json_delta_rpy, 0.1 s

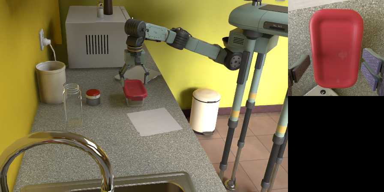R 436 613 92, 0 -1 -100, 66 75 0, 94. Camera -315 1574 647, 52 -72 -46, -80 -60 4

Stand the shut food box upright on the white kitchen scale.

{"arm": {"grip": 0.94}}
